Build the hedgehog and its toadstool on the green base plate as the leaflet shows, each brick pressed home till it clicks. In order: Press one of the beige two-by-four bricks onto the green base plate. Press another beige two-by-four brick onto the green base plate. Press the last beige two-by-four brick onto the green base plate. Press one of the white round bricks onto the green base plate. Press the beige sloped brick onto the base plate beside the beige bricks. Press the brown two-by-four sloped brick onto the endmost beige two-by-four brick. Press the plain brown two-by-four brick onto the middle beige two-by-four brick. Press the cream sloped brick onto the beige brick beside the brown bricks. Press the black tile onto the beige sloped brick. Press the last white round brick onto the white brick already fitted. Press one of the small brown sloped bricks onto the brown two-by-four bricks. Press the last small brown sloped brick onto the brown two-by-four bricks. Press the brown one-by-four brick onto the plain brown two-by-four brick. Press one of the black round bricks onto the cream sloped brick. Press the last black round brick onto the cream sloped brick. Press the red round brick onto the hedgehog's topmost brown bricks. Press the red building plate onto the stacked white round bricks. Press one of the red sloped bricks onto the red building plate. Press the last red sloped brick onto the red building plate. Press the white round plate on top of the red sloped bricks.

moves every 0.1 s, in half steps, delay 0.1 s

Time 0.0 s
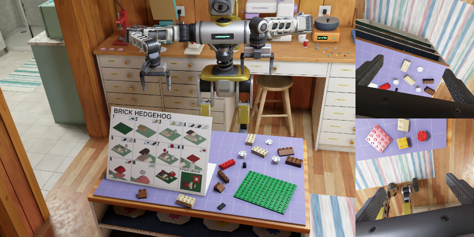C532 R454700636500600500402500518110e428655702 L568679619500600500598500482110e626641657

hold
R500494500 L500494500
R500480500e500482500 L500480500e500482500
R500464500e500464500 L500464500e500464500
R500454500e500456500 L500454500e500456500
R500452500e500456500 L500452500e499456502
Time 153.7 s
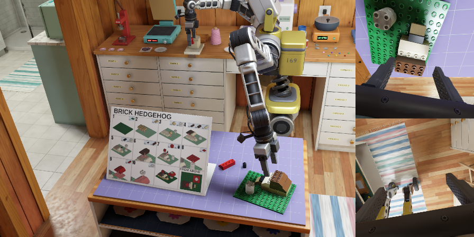C532 R502694766500600500525500597110e570649788 L562725514520597488553500585071e544619567

L432528597511498518500
L434530594511498518471
L443532581511500515500
L455534564509500514488
L473534540506500511500
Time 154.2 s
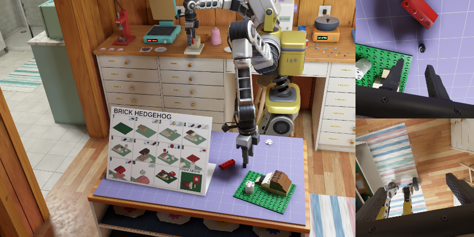C532 R502694766500600500525500597110e570649788 L547732536506600497553500585040e544613572

L486528519505500507500
hold
L497504500
hold
hold
hold
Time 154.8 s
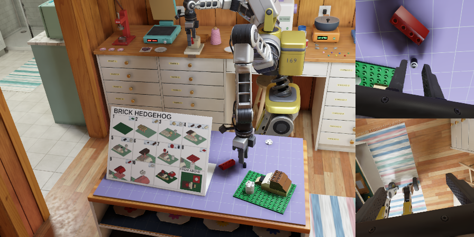C532 R502694766500600500525500597110e570649788 L543737542501600500553500585028e546616569

hold
L501506498
L503514500
L503524500
L501528498
L501524498
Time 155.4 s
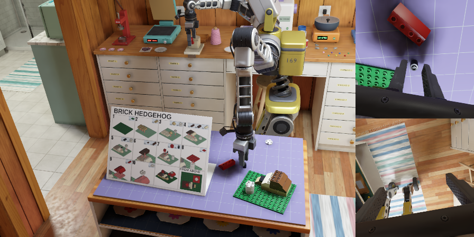C532 R502694766500600500525500597110e570649788 L543741541501600500553499585028e546618567

L500518500
hold
hold
hold
L500500500500500500472
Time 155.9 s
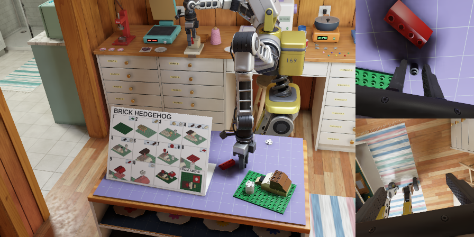C532 R502694766500600500525500597110e570649788 L543744541501600500553500585028e546621564

hold
hold
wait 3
L503490497
L508476491
L521460476e510476516
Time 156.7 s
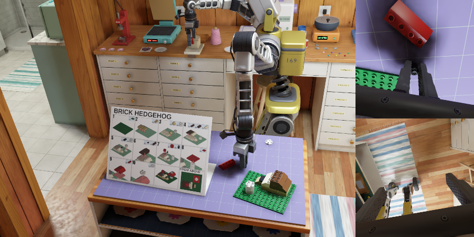C532 R502694766500600500525500597110e570649788 L543743541501600500553499585014e546620564

L537450461e506476518
L550444443e496484517
L560444431e487496512
L560444428e483508504
L556452432e487514494
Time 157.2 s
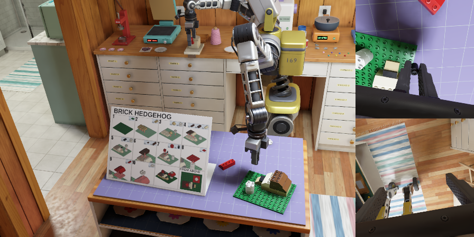C532 R502694766500600500525500597110e570649788 L554730529500600500553500585014e546615568

L546476447e493522483
L533504465e501524477
L516524482e507522477
L505532494e507518480
L501532498e506516484
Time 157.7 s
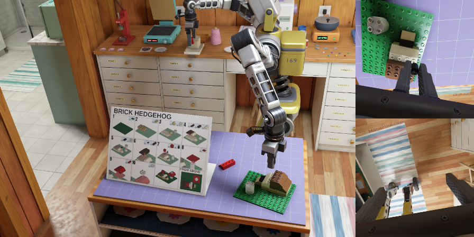C532 R502694766500600500525500597110e570649788 L565725516500600501553499585014e545621564

L501526498499500502500e505516485
L501516498e502510491
Le501502498
hold
hold
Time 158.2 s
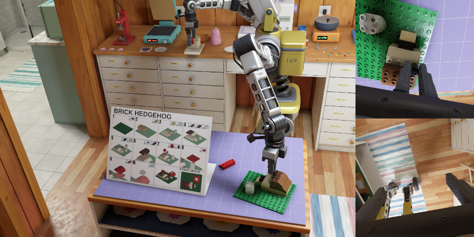C532 R502694766500600500525500597110e570649788 L565732516500600500553500585014e546624561

hold
L503502500
hold
L500502500
L500502500
L500504500
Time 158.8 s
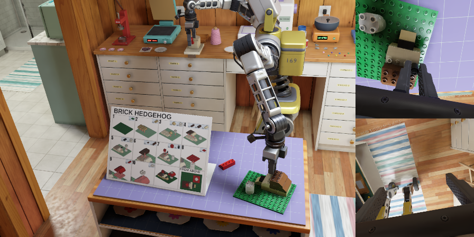C532 R502694766500600500525500597110e570649788 L566732516500600500553500585014e547624561

L500504500
L500504500
L500510500
L500514500
L500512500
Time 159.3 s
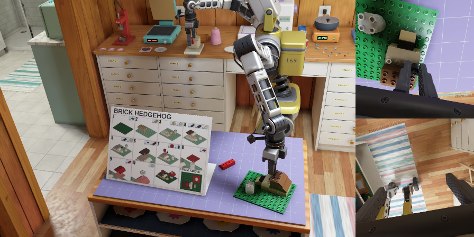C532 R502694766500600500525500597110e570649788 L566733516500600500553500585014e547625561

hold
hold
L500506500
L500502500500500500510
L500502500500500500508
hold
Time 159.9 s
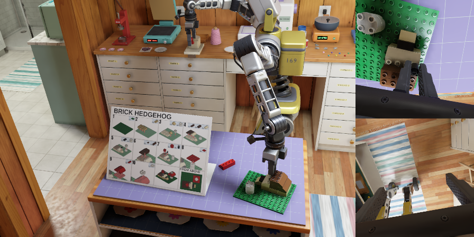C532 R502694766500600500525500597110e570649788 L566733516500600500553500585014e547625561

hold
hold
hold
L500486500
L497472503
L482464524
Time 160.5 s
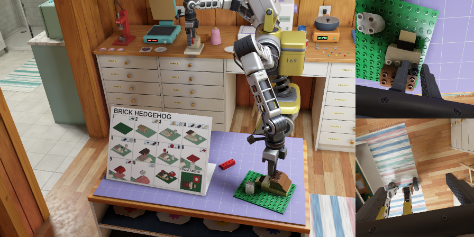C532 R502694766500600500525500597110e570649788 L566733516500600500553500585022e547624561

L463466545
L443482569
L430498587
L424506593501498498500
L423508595
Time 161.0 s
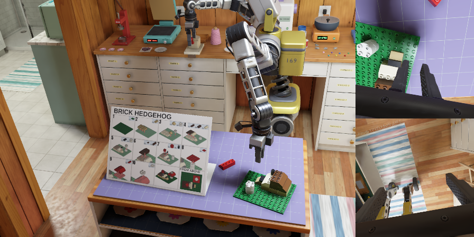C532 R502694766500600500525500597110e570649788 L554726530500600499553500585022e540615574

L420510592502494501500
L418510588502490501503e458494567
L412510583502486501500e449504575
L406510578500480500500
L402510571500474500500
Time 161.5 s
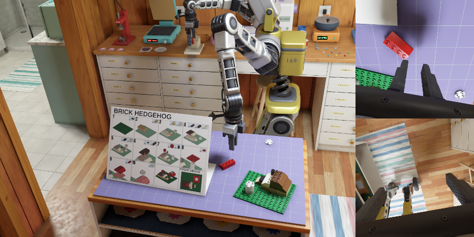C532 R502694766500600500525500597110e570649788 L531729555500600500546500589025e528612593

L398510563502468501500
L393510556500462503500
L389510552500458503500
L389510549502458501500
L387512548502460501500
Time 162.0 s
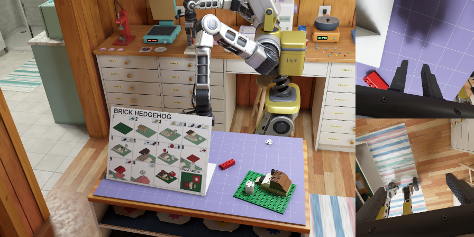C532 R502694766500600500525500597110e570649788 L503732572500600500516500599025e515622618

L388510546500466500500
L388510546500470500500
L388510546500476503500
L390508545500482503503
L399508540500486500500e483568514
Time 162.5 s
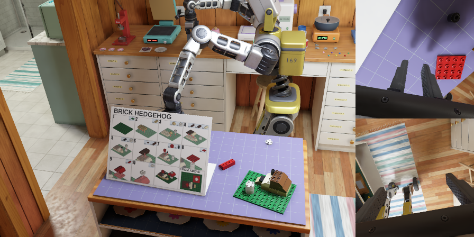C532 R502694766500600500525500597110e570649788 L472735586501600500486500599025e508638632

L412508535500490500500e485564505
L438508526500494503500
L463506513500496503500
L483504504
hold
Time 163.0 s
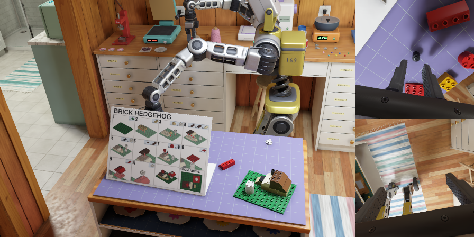C532 R502694766500600500525500597110e570649788 L452737594501600500478500598028e504652632

hold
hold
L501506498
L501514498
L503524500
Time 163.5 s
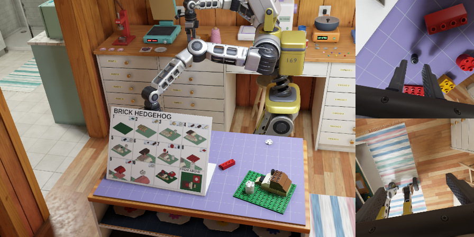C532 R502694766500600500525500597110e570649788 L451738594500600500478500597028e504652632

L503528500
L501524498
L500518500
L500510500
hold
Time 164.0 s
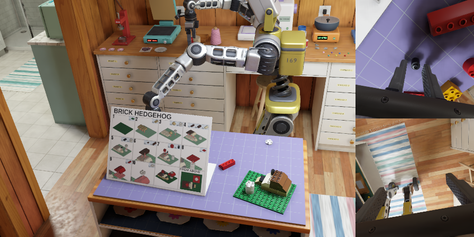C532 R502694766500600500525500597110e570649788 L452744594500600500478500597028e504656631

hold
L499500502500500500472
hold
L500500500
hold
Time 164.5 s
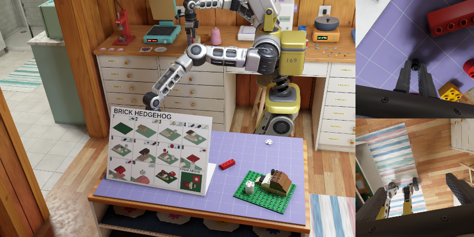C532 R502694766500600500525500597110e570649788 L451744594500600500478500597014e504656631

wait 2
L507490498500496500500
L520480496500488500500
L548474491500474500500
L574474485500460500500
L595474479500450500500
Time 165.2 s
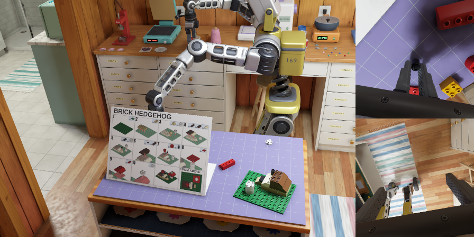C532 R502694766500600500525500597110e570649788 L455742593500600500471500596014e505652634

L609476475498442499500
L614478472500438497500
L614480472501438498500
L614484466501438498500
L612484459498440499500e507468482
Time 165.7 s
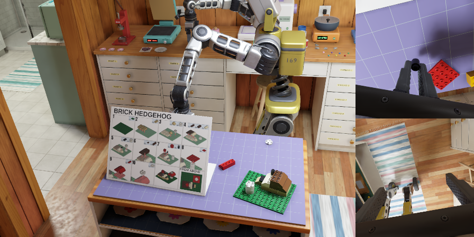C532 R502694766500600500525500597110e570649788 L486734586499600501423499564014e511639640

L607486453500440497500
L605490446501440498500
L600492436501444498500
L591492428498446499500
L585492420498446499500
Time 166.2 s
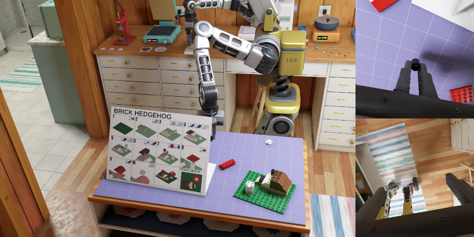C532 R502694766500600500525500597110e570649788 L513731574499600501402499517014e510632629

L580492413498448499500
L573490407500450500500
L568490403500452500500
L562488401498452499500
L557488398498454499500
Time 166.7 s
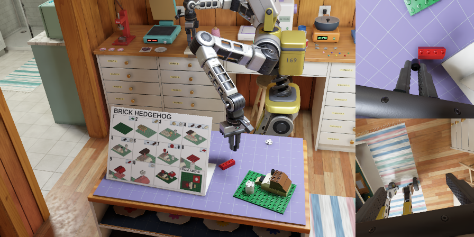C532 R502694766500600500525500597110e570649788 L537728548499600501407500463014e509635602

L554488396500454500500
L554488396500454500500
L552488397498456499500
L547490403498460499500
L538496419500466500500
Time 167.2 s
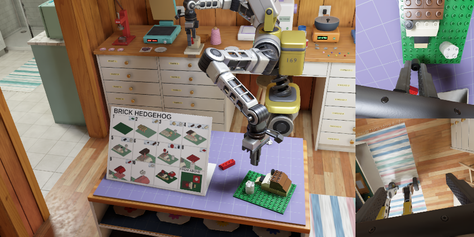C532 R502694766500600500525500597110e570649788 L551725522500600501429500430014e517643576

L530504441499474502500
L515518468497486500500
L504530490
L501532498
L503528500
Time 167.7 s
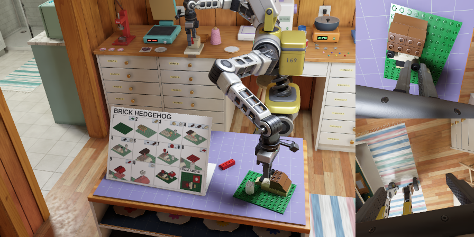C532 R502694766500600500525500597110e570649788 L559727506500600500447500415014e524648565

L501516498
L500504500
hold
hold
L499502502
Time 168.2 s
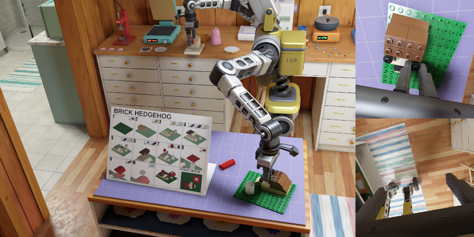C532 R502694766500600500525500597110e570649788 L559732506500600500447500415014e525649564

L499504502
L500504500
L500504500
L500504500
L500506500
L500512500
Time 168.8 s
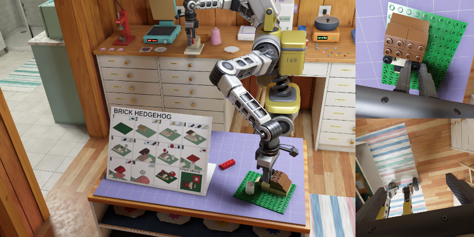C532 R502694766500600500525500597110e570649788 L559732506500600500447500415014e525650564

L500518500
hold
hold
hold
L500510500
L500504500
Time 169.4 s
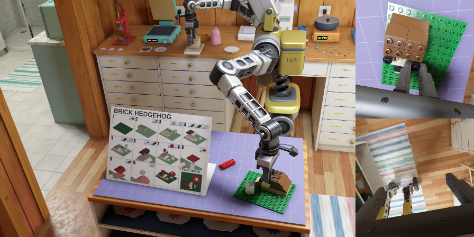C532 R502694767500600500525500597110e570649788 L559732506500600499447499415014e525650564

L500502500
L500502497
hold
L503502497
hold
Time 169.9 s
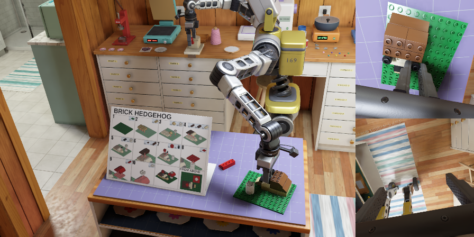C532 R502694766500600500525500597110e570649788 L559732506500600500447500415014e525650564

L500500497
L497500500
L496500502
L497500503
L499500504
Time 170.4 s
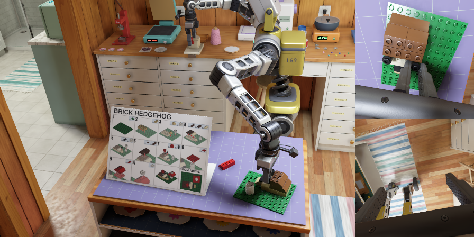C532 R502694766500600500525500597110e570649788 L559732506500600500447500415014e525650564

hold
L502500501
L503500500
L504500498
hold
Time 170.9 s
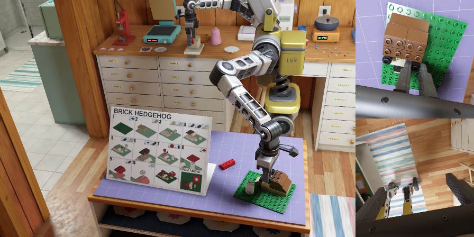C532 R502694766500600500525500597110e570649788 L559732506500600500447500415014e525650564

L503500497
L500500497
L497502500
L499508502
L499514502
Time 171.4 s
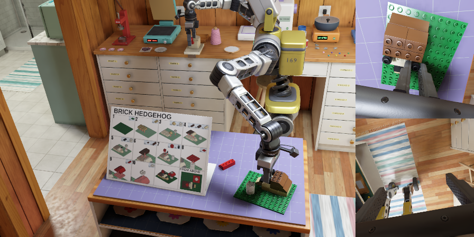C532 R502694766500600500525500597110e570649788 L559733506500600500447500415014e525650563

L499514502502500501500
hold
hold
L499506502
L500502500502500501510
L500502500502500501508
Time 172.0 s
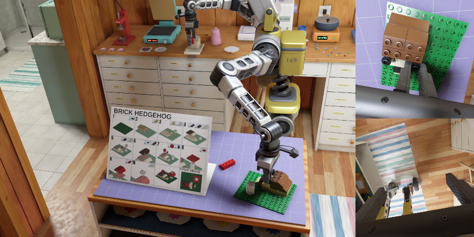C532 R502694766500600500525500597110e570649788 L559733506500600500447500415014e526650563

hold
hold
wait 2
L500486500
L499472504
L488464526500502500500
